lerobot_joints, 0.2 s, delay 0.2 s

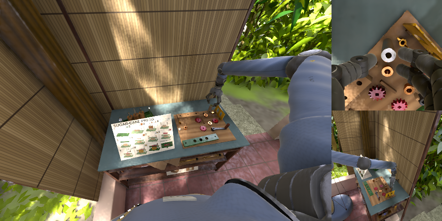R joints 96 54 -124 71 -63 12 -107, 824 -643 135, 0 0 -100, -81 -59 0, 32, tips 0 -28 176, 15 27 178, -15 27 178. Torso joints 872. Base. Head -13 46. Camera 136 -27 869, 68 -15 -72, -22 -98 0
{"j1.pos": 96.3, "j2.pos": 53.6, "j3.pos": -124.1, "j4.pos": 71.0, "j5.pos": -63.3, "j6.pos": 12.1, "j7.pos": -106.9, "grip.pos": 21, "thumb_x.pos": 0.0, "thumb_y.pos": -27.9, "thumb_z.pos": 176.5, "index_x.pos": 15.2, "index_y.pos": 27.2, "index_z.pos": 178.0, "middle_x.pos": -15.2, "middle_y.pos": 26.9, "middle_z.pos": 177.8, "t1.pos": 871.8, "forward.pos": 0.0, "left.pos": 0.0, "turn_left.pos": 0.0, "pan.pos": -12.7, "tilt.pos": 45.7}

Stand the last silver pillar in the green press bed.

{"j1.pos": 93.6, "j2.pos": 52.9, "j3.pos": -123.9, "j4.pos": 69.4, "j5.pos": -61.2, "j6.pos": 12.0, "j7.pos": -107.1, "grip.pos": 21, "thumb_x.pos": 0.0, "thumb_y.pos": -27.1, "thumb_z.pos": 176.6, "index_x.pos": 15.2, "index_y.pos": 26.8, "index_z.pos": 178.0, "middle_x.pos": -15.2, "middle_y.pos": 26.5, "middle_z.pos": 177.7, "t1.pos": 871.8, "forward.pos": 0.0, "left.pos": 0.1, "turn_left.pos": 0.0, "pan.pos": -12.6, "tilt.pos": 45.7}
